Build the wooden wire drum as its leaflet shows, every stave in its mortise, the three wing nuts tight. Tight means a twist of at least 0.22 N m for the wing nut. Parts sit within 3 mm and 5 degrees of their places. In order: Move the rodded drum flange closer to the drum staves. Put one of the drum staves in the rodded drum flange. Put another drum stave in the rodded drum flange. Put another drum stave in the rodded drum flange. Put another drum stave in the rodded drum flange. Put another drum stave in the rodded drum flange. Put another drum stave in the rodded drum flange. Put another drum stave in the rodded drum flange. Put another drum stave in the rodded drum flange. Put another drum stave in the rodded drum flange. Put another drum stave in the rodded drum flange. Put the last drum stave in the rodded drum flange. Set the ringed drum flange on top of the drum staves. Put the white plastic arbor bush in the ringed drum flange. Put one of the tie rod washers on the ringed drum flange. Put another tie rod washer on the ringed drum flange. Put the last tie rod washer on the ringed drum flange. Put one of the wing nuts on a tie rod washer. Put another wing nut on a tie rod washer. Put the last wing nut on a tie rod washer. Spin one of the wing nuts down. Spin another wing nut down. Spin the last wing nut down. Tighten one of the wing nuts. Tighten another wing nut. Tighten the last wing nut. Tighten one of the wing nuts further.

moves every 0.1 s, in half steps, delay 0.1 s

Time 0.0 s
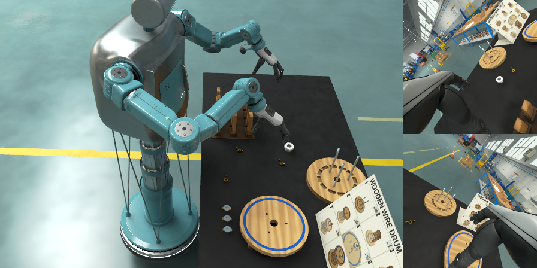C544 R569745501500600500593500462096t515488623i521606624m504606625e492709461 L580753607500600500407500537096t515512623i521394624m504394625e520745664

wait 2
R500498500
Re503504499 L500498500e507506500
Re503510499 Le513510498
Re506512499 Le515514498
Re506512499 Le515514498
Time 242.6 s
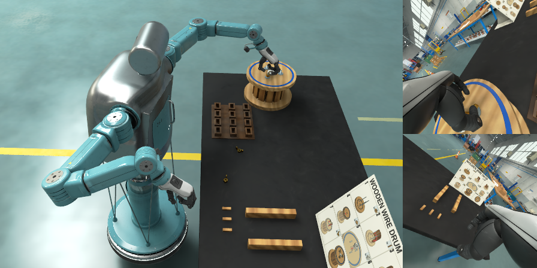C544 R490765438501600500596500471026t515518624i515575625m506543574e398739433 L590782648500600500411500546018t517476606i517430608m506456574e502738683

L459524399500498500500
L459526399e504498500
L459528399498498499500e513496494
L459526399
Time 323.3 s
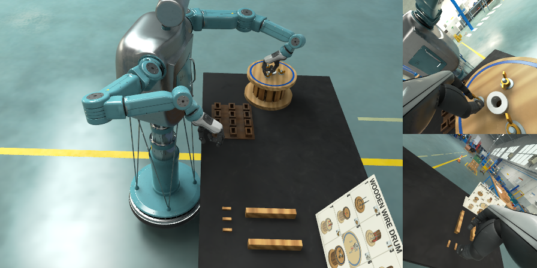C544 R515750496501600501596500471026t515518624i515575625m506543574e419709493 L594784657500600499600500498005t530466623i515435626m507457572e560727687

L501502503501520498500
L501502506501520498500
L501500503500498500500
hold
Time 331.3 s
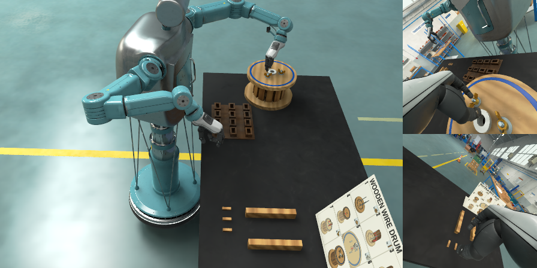C544 R515750496501600500596500471026t516518624i515575625m506543574e420709493 L594781660500600501553499585015t515474624i515432625m507457574e550725715

L499528483498522499500
L500520500498514499500
hold
hold
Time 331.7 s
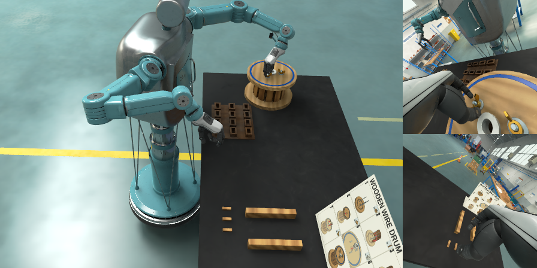C544 R515750496501600500596500471026t516518624i515575625m506543574e420709493 L593785658500600500561500579015t515475624i515432625m507457574e552727711

L500500500
hold
L500500500502508501500t500499500i500501500
L500500500502522501500t500495499i500505499m500500499
L500500500500536500500t500498500i500502500m500500501
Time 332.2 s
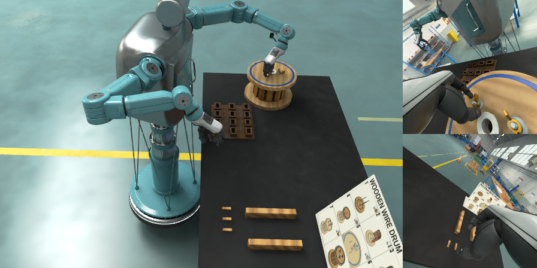C544 R515750496501600500596500471026t515518624i515575625m506543574e420709493 L593785658500600501567500575013t516473624i515434625m507457574e553727709

L500500500500546500500t500499500i500501500m499500500
L500500500500552500500t500496499i501504499m500500499
L501500498500554500500t500501500i499500500m500500501e517494449
L499500497500552500500t500498500i500503500m500500499
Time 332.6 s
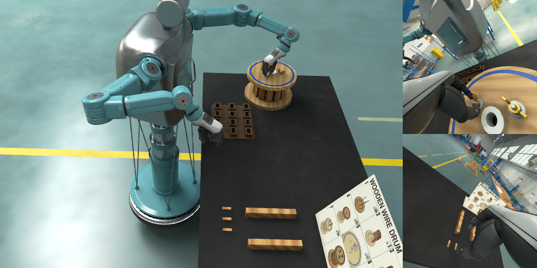C544 R515750496501600500596500471026t516518624i515575625m506543574e420709493 L593785658500600500586500551009t516470623i516436625m506457573e556728703

L500500500502552501500t500495499i501506499m500500497
L500500500502554501500t499491498i502509497
L500500500502554501500m500500497
L499500502501554498500t494494499i501508498m500500497
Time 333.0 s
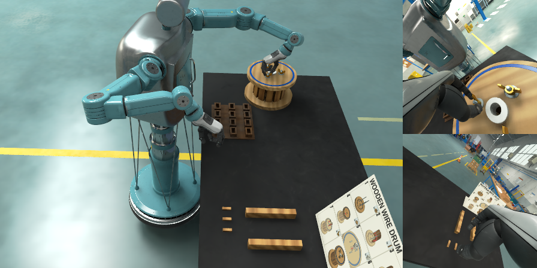C544 R515750496500600501596500471026t515518624i515575625m506543574e420709493 L594785657500600500599500511008t524470623i515436625m507457570e560727691

L500500504501554498500t492494499m500500497
L500500507500544500500t489495499i501509498m500500497e504490482
L500502507502524501500i501509498m500500497
Lt486499500i501507498m500500497
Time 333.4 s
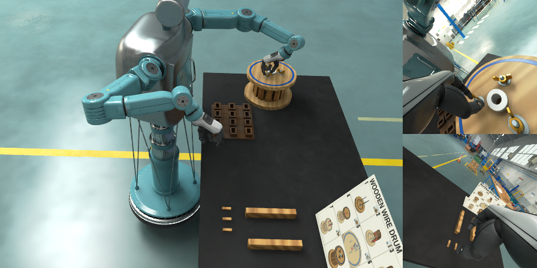C544 R515750496501600501596500471026t516518624i515575625m506543574e420709493 L593784657500600500599500484005t531466623i515434625m507456566e560726687

L502500501500500500500t485500501i501506499m500499498
hold
Lm500499500
Lm500500501
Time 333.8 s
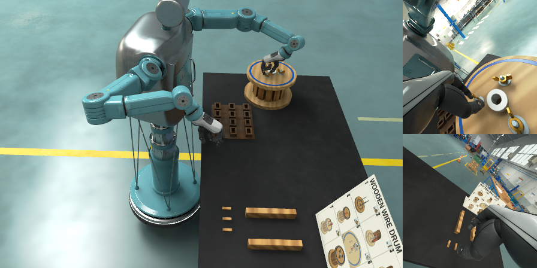C544 R515750496501600500596500471026t516518624i515575625m506543574e420709493 L593784658499600500599501486007t530467623i515434626m507456564e560726687

hold
L500502500500498500500t490500500
L500502500498470499500t490502501i501505499m500500502
L502498501498442499500t490505501i501501499m500502504
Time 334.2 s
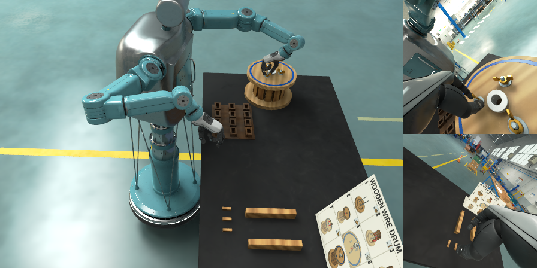C544 R515750496501600501596500471026t515518624i515575625m506543574e420709493 L593784658500600500600500495007t528467623i515435625m507456566e560727689

L506480501500440500500t491508501i500497500m499501507
L512462503500454500500t491507500
L529468511500468500500t490505500m500499504
L541488521500476500500t495502500m500500502
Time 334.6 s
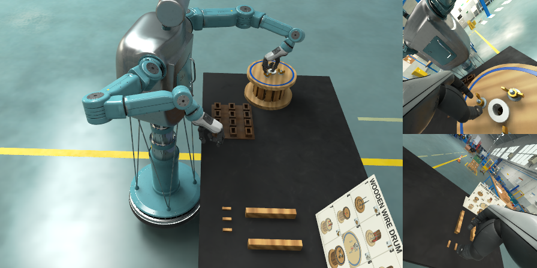C544 R515750496501600501596500471026t515518624i515575625m506543574e420709493 L595780658500600500596500528015t518474624i515432625m506457572e559726694

L551500524500480500500t498500500m500499502
L546502521500472500500t501499500
L528500512501444498500
L509500505501414498500e481496603
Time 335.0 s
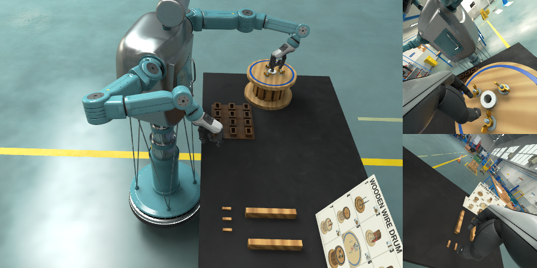C544 R515750496501600501596500471026t515518624i515575625m506543574e420709493 L605779663500600500585500553015t515475624i515431625m506456574e560727687

L501500506500400500500e460494637
L498500503498396499500
L497498498498394499500
L498498496498394499500e436490607
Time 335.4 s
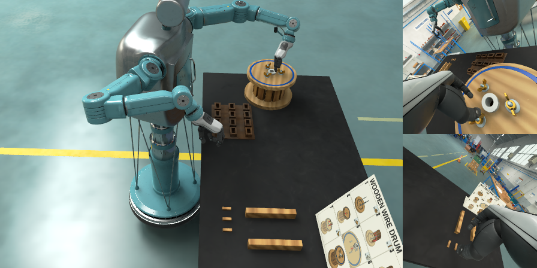C544 R515750496501600501596500471026t515518624i515575625m506543574e420709493 L605779664501600501536498593015t515474624i515431625m506456574e554726707

L498498499497396501500
L497498501496398500500
L497500498497404498500
L497500498498412499500e466480536
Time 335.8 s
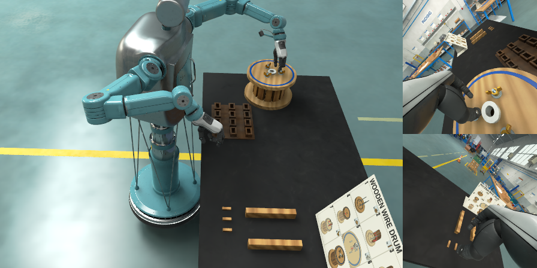C544 R515750496501600501596500471026t516518624i515575625m506543574e420709493 L605779664500600501456499590015t515474624i515431625m506456574e540723728

L498498496498418499500
L498498499498420499500
L498500499498418499500e500506500
L500500500500410500500e512518488
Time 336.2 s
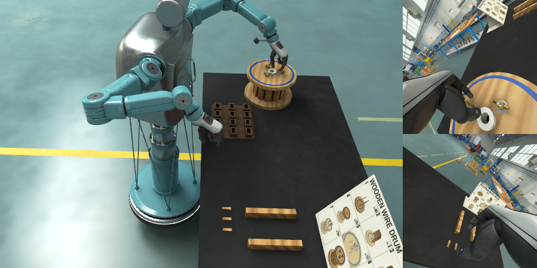C544 R515750496501600501596500471026t515518624i515575625m506543574e420709493 L605779663500600501418499557015t515474624i515431625m506456574e538720731

L501500498500402500500
L503498499498396499500
L506502501499402497500
L528510512501436498500
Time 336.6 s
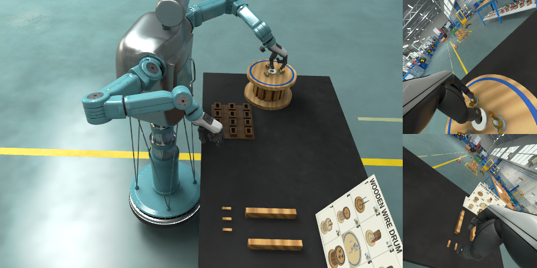C544 R515750496501600500596500471026t515518624i515575625m506543574e420709493 L605779663500600500400499491015t515474624i515431625m506456574e542723726

L549520523
L540526520
L515528507
L500520500500500500500
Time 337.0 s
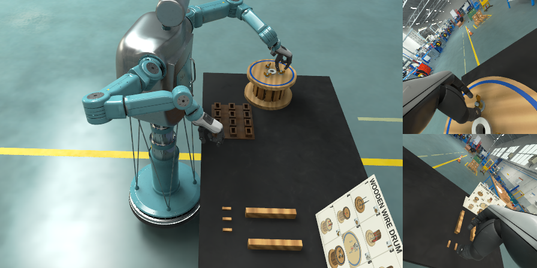C544 R515750496501600500596500471026t516518624i515575625m506543574e420709493 L612783667500600500404500472015t515474624i515431625m506456574e547725720

hold
hold
hold
L500500500500534500500i500502500e486492519
L500500500500568500500t501496499i501506499m500500499
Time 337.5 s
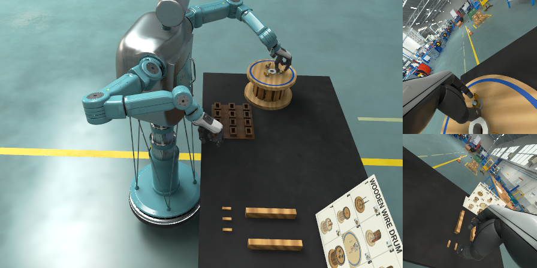C544 R515750496501600501596500471026t515518624i515575625m506543574e419709493 L612785666500600500403500474015t515474624i515431625m506456574e546725721

L499500502500572500500t500499500i500503500m500500501
L500500500500562500500t500498500i500502500m500500501
L501500498500556500500t499495499i500505499m500500499
L500500500500554500500t499490498i501510497m500500497
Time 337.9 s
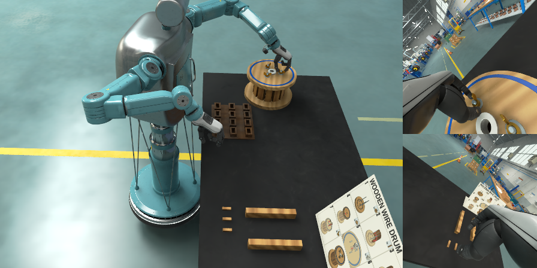C544 R515750496501600501596500471026t516518624i515575625m506543574e419709493 L612785667500600501401499517012t517473624i515435625m506456574e542725726

L500500500498554499500i502510497m500500497
L500500500497554501500m500500497
L500500500500554500500m500500497
L500500500500554500500t496494498i501508498m500500497
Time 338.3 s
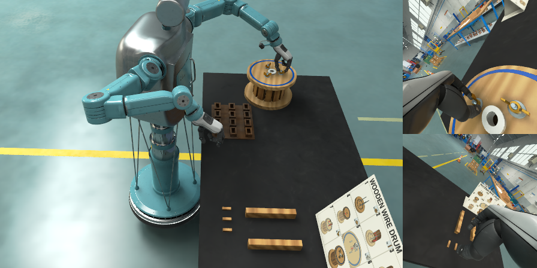C544 R515750496501600500596500471026t515518624i515575625m506543574e420709493 L612785667500600500417500556009t520470624i515436625m506456571e540725728

L498500499500554500500t496495499i501507499m500500497e507500493
L499500497500552500500t495496499i501506499m500500497
L499498497500534500500i501506499m500500497
L498500496498516499500t494497500i501504499m500499498
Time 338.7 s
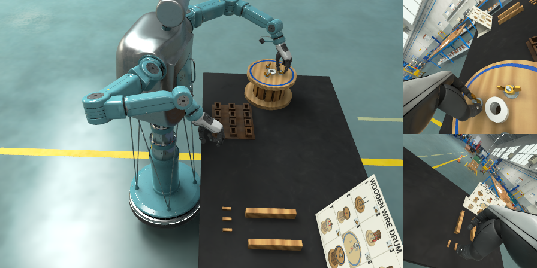C544 R515750496501600500596500471026t515518624i515575625m506543574e420709493 L612785667500600500439500579009t522470624i515435625m506456567e541726727

Lt493498500i501503499m500499500
L497500498t493499500i501502499m500500502
Lm500501503
L500500500500500500500m500501503
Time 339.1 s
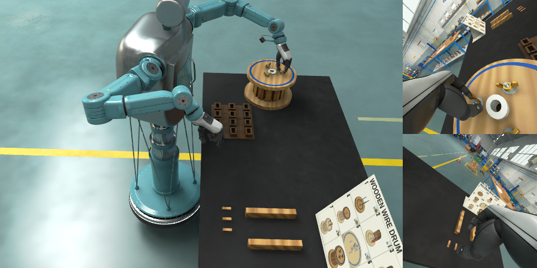C544 R515750496501600500596500471026t515518624i515575625m506543574e420709493 L613785667501600500444501583010t523470624i515435625m507455566e542726727

Lm500500503
hold
hold
L499500497502474501500i501502500m500500501
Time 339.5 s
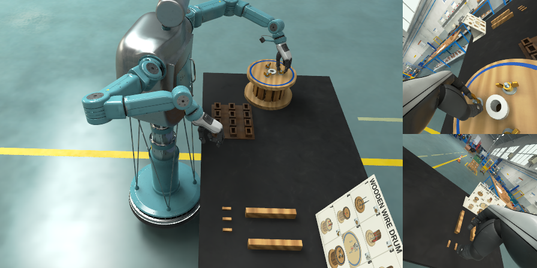C544 R515750496501600501596500471026t516518624i515575625m506543574e420709493 L613785667500600500443500582009t523470624i515435625m507456570e542726727

L498498496502444501500t492501500i501500500m500500502
L493482496500440500500t494503500i500498500
L489462495498452499500t496504500i500497500m500500502
L460466485500458500500m500500502
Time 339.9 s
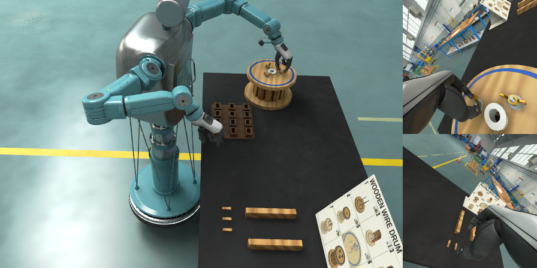C544 R515750496501600501596500471026t516518624i515575625m506543574e420709493 L612782666500600501419500559012t516472624i515433625m507456572e540724728

L425484473500458500500
L435496476500440500500m499500502
L471498489499416502500e525494475
L498500496499400502500e546492453
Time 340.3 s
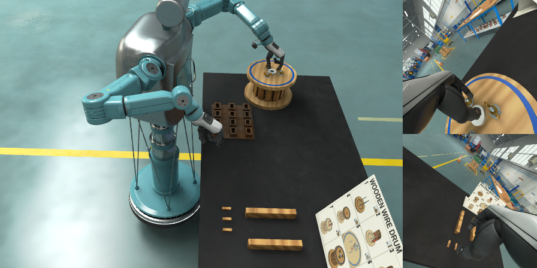C544 R515750496501600500596500471026t515518624i515575625m506543574e420709493 L600779662500600500401500516015t515474624i516432625m506456574e539722729

L504502498500396500500
L501502498500398500500
L498500499502400501500
L476508492502430501500e537502440
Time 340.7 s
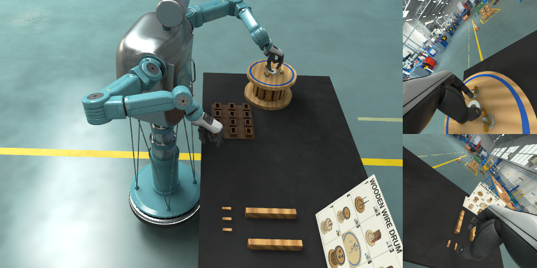C544 R515750496501600500596500471026t516518624i515575625m506543574e420709493 L600779662500600499416500446015t515474624i516432625m506456575e550722716

L453518481502468501500e518502471
L456526484
L478530494
L497522498
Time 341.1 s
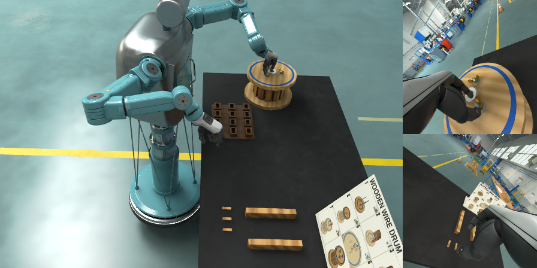C544 R515750496501600501596500471026t515518624i515575625m506543574e420709493 L593783659500600500424500435015t515474624i516432625m506456575e552724712

hold
L500502500
hold
hold
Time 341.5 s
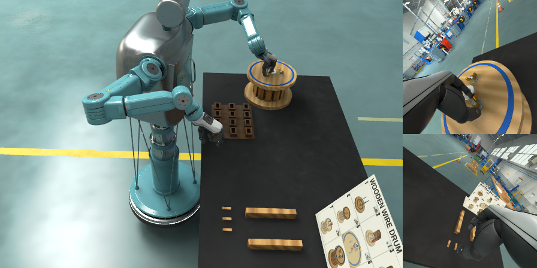C544 R515750496501600501596500471026t516518624i515575625m506543574e420709493 L593785659500600500424500435015t515474624i516432625m506456575e552725712

L500500500500520500500
L500500500500542500500t500496499i500504499m500500499
L500500500500552500500t500498500i500501500
L500500500500552500500t500498500i500501500
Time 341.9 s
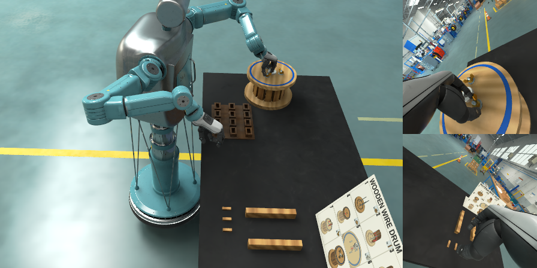C544 R515750496501600501596500471026t516518624i515575625m506543574e420709493 L593785659500600500411500455012t515472624i516434625m506456574e549724717

L500500500500552500500t500495499i500504499m500500498
L500500500500552500500t500499500i500501500m500500501e470490540
L500500500500550500500t499498500i500502500m500500501
L500500500498550499500t498494499i501506499m500500499
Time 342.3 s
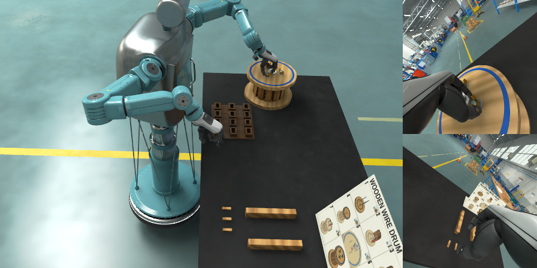C544 R515750496501600501596500471026t515518624i515575625m506543574e420709493 L593785660500600501401500490012t520472624i515432625m506457574e543723725

L501500498498552499500t496489497i502511497m500500497
L500500496498552499500m500500497
L501500494500534500500m500500497
Lm500500497
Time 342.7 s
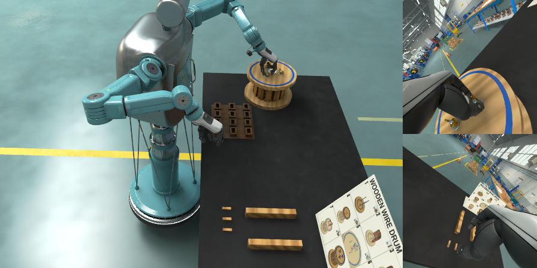C544 R515750497501600500596500471026t515518624i515575625m506543574e420709493 L593785660500600501402500519009t528470623i515434625m506456570e538724730

L501500498500498500500
Lm500500497
hold
Lm500500497
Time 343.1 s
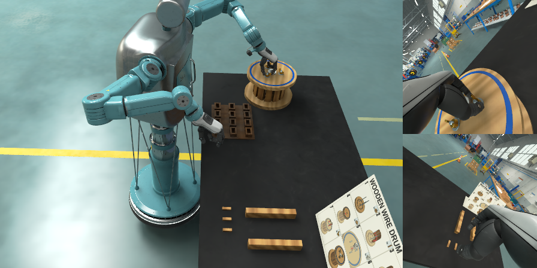C544 R515750496501600501596500471026t515518624i515575625m506543574e420709493 L593785660500600501402500517008t527469623i515435625m506456567e538724730

hold
Lm500500497
hold
hold
Lm500499499
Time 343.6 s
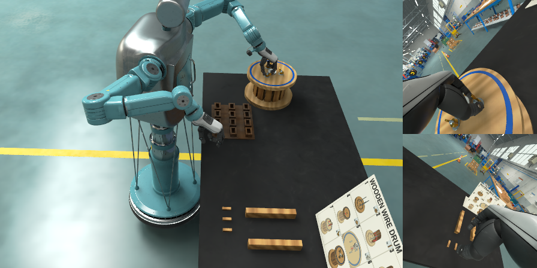C544 R515750496501600501596500471026t516518624i515575625m506543574e420709493 L593785660500600501402500517008t527469623i515435625m506456563e538724730

hold
L501500498500496500500t491494499m500499500
L501500498499466502500t490502500i501499500m500500502
L498496499497444501500t490519502i500484502m500501505
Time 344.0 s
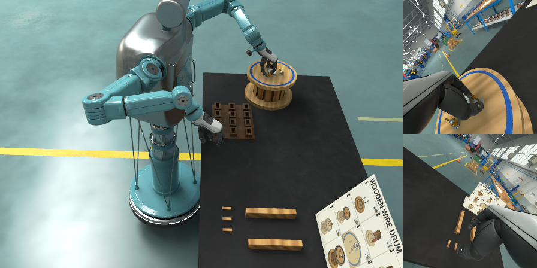C544 R515750496501600500596500471026t516518624i515575625m506543574e420709493 L593785660500600501401500513006t526467623i515436624m506455563e540724729

L498480499498458499500t491528501i500475501m500501509
L499458502500486500500t494527500i500477500m500500506
L499436502500506500500i500489499m500500506
L494426506500518500500t499505500e480472521
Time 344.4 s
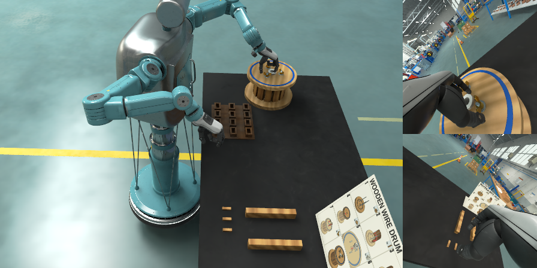C544 R515750496501600501596500471026t515518624i515575625m506543574e420709493 L593780660500600500401500489041t516492625i515414626m506456571e542723726

L477422519500526500500e463472533
L458428533502530501500t500498500m500500501
L440446548500530500500
L430466556500528500500t500499500
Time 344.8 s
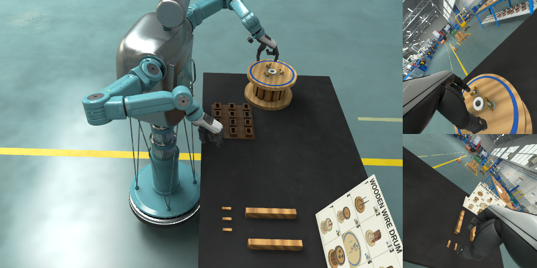C544 R515750496501600501596500471026t515518624i515575625m506543574e420709493 L587763665500600500400500508047t515496624i515410625m506457574e531718737

L428476556500526500500
L433480551501522503500
L449484541501518503500
L466490528499512502500
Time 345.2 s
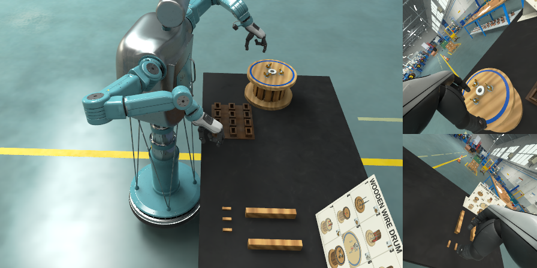C544 R515750496501600501596500471026t515518624i515575625m506543574e420709493 L574759675501600500403501524047t515496624i515410625m506457574e516721745

L483496513499506502500
L495498504
L500500500502500501500
hold
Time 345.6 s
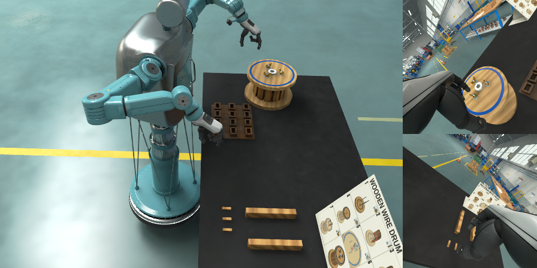C544 R515750496501600501596500471026t515518624i515575625m506543574e420709493 L569757679500600499404500530047t515496624i515410625m506457574e509723748

hold
hold
hold
hold
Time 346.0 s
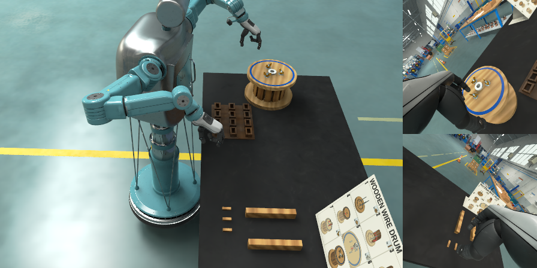C544 R515750496501600500596500471026t516518624i515575625m506543574e420709493 L569757679500600500404500529047t515496624i515410625m506457574e509723748

hold
hold
hold
hold
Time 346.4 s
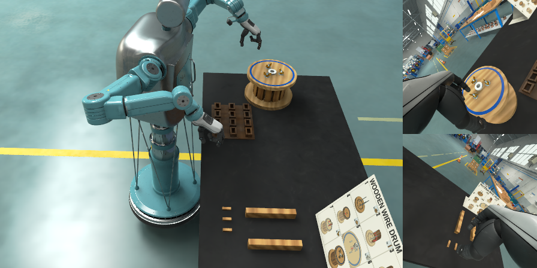C544 R515750496501600501596500471026t516518624i515575625m506543574e420709493 L569757679500600500404500529047t515496624i515410625m506457574e509723748

done
